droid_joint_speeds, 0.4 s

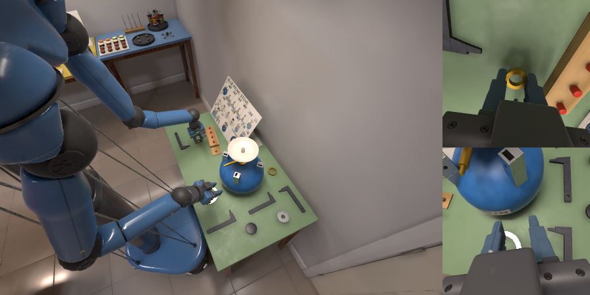R joints -17 -31 106 -1 -29 5, 365 -128 184, 68 21 -70, 24 -97 -5, 36. L joints 12 3 64 0 -67 79, 407 284 47, 0 0 -100, 100 1 0, 29. Torso joints 845. Base. Camera 257 -518 1046, 21 56 -80, 92 -40 -4

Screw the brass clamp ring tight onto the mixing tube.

[0.00, 0.01, 0.00, 0.00, 0.00, 0.00, 0.61, -0.15, -0.17, 0.89, 0.02, -0.65, 0.40, 0.80, 0.000, 0.000, 0.000, 0.000]
